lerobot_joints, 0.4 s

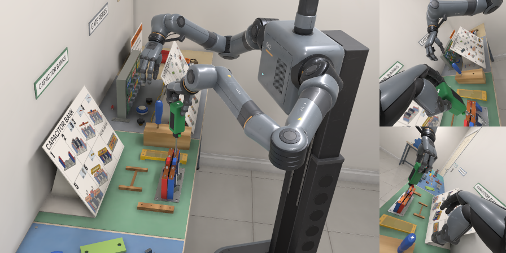R joints 4 55 10 124 88 -76 -25, 501 -266 301, 11 18 -98, 56 80 21, 59, tips 17 9 124, 27 84 125, 6 84 125, -13 40 66. L joints 50 59 -50 134 71 -55 11, 452 -18 305, 5 -14 -99, -33 93 -15, 36, tips 16 -20 123, 26 -72 125, 6 -73 124, -13 -42 56. Torso joints 804. Base. Camera 799 1281 1056, -25 -82 -52, -97 25 6
{"right_j1.pos": 4.5, "right_j2.pos": 55.1, "right_j3.pos": 10.1, "right_j4.pos": 124.1, "right_j5.pos": 88.4, "right_j6.pos": -75.6, "right_j7.pos": -24.7, "right_grip.pos": 61, "right_thumb_x.pos": 16.7, "right_thumb_y.pos": 9.0, "right_thumb_z.pos": 123.9, "right_index_x.pos": 27.0, "right_index_y.pos": 84.2, "right_index_z.pos": 125.1, "right_middle_x.pos": 5.6, "right_middle_y.pos": 84.0, "right_middle_z.pos": 124.7, "right_ring_x.pos": -13.1, "right_ring_y.pos": 40.5, "right_ring_z.pos": 66.2, "left_j1.pos": 50.4, "left_j2.pos": 58.8, "left_j3.pos": -50.2, "left_j4.pos": 134.1, "left_j5.pos": 70.8, "left_j6.pos": -55.0, "left_j7.pos": 11.1, "left_grip.pos": 37, "left_thumb_x.pos": 16.2, "left_thumb_y.pos": -20.4, "left_thumb_z.pos": 123.4, "left_index_x.pos": 25.8, "left_index_y.pos": -72.3, "left_index_z.pos": 124.7, "left_middle_x.pos": 5.6, "left_middle_y.pos": -72.9, "left_middle_z.pos": 124.5, "left_ring_x.pos": -13.5, "left_ring_y.pos": -41.9, "left_ring_z.pos": 56.4, "t1.pos": 804.0, "forward.pos": 0.0, "left.pos": 0.0, "turn_left.pos": 0.0}

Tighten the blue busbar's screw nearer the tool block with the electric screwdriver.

{"right_j1.pos": 4.6, "right_j2.pos": 55.2, "right_j3.pos": 10.0, "right_j4.pos": 124.0, "right_j5.pos": 88.4, "right_j6.pos": -75.6, "right_j7.pos": -24.7, "right_grip.pos": 61, "right_thumb_x.pos": 16.6, "right_thumb_y.pos": 8.2, "right_thumb_z.pos": 123.4, "right_index_x.pos": 27.2, "right_index_y.pos": 84.6, "right_index_z.pos": 125.1, "right_middle_x.pos": 5.6, "right_middle_y.pos": 84.1, "right_middle_z.pos": 124.8, "right_ring_x.pos": -13.3, "right_ring_y.pos": 40.3, "right_ring_z.pos": 66.1, "left_j1.pos": 50.1, "left_j2.pos": 58.6, "left_j3.pos": -50.6, "left_j4.pos": 133.8, "left_j5.pos": 70.4, "left_j6.pos": -54.8, "left_j7.pos": 10.9, "left_grip.pos": 22, "left_thumb_x.pos": 22.4, "left_thumb_y.pos": -64.1, "left_thumb_z.pos": 104.9, "left_index_x.pos": 23.9, "left_index_y.pos": -48.3, "left_index_z.pos": 117.6, "left_middle_x.pos": 5.6, "left_middle_y.pos": -49.9, "left_middle_z.pos": 115.4, "left_ring_x.pos": -13.3, "left_ring_y.pos": -42.0, "left_ring_z.pos": 56.3, "t1.pos": 803.8, "forward.pos": 0.0, "left.pos": 0.0, "turn_left.pos": 0.0}
